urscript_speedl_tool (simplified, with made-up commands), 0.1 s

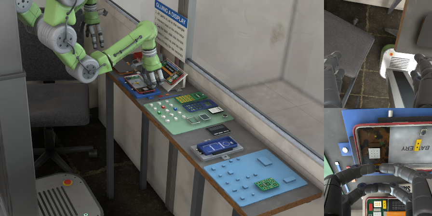R 11 938 1840, 15 99 8, -47 0 88, 5, tips 18 -11 131, 18 10 132, -18 5 129, -18 -6 128. L -294 883 2172, 0 100 0, 57 0 -82, 126, tips 18 74 147, 18 -74 147, -18 -74 147, -18 74 147. Base. Camera 961, 2 49 87, 100 -5 0

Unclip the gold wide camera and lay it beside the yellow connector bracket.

right: speedl(in_tool([0.011, 0.007, 0.031, 0.00, 0.00, 0.00]), a=5)
right: rq_move(255)
right: set_thumb([0.000, -0.009, 0.002])
right: set_index([0.000, 0.015, 0.007])
right: set_middle([0.000, 0.015, 0.010])
right: set_ring([0.000, -0.010, 0.010])
left: speedl(in_tool([0.000, 0.000, 0.000, 0.00, 0.00, 0.00]), a=5)
left: rq_move(0)
left: set_thumb([0.000, 0.000, 0.000])
left: set_index([0.000, 0.000, 0.000])
left: set_middle([0.000, 0.000, 0.000])
left: set_ring([0.000, 0.000, 0.000])
set_base([0.000, 0.000, 0.00])
